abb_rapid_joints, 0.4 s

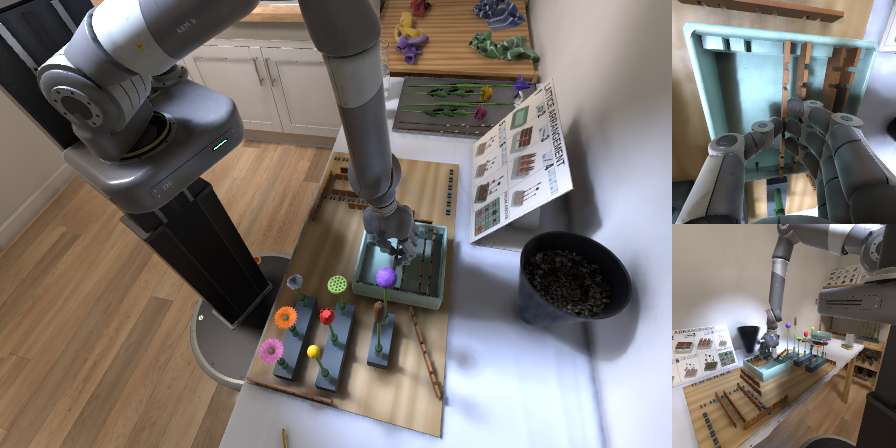R joints -30 58 3 115 42 -7 -30, 473 264 86, 18 9 -98, 91 37 20, 1, tips 0 -13 176, 30 11 178, 0 11 178, -30 11 178. Torso joints 928. Base. Camera 682 -148 835, -42 42 -80, 79 60 -10
MoveAbsJ [-30.3,58.4,3.3,115.0,42.3,-7.2,-29.6], vmax, fine, tool0;
g_MoveTo 0.9;
Set_thumb [0.0,-13.0,175.7];
Set_index [30.3,10.9,177.9];
Set_middle [0.0,11.1,178.0];
Set_ring [-30.3,11.4,177.7];
Set_torso [927.8];
Set_base [0.0,0.0,0.0];

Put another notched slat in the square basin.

g_MoveTo 8.0;
Set_thumb [0.0,-17.0,176.2];
Set_index [30.3,15.5,178.2];
Set_middle [0.0,15.5,178.3];
Set_ring [-30.3,15.9,178.0];
Set_base [0.1,0.0,0.0];
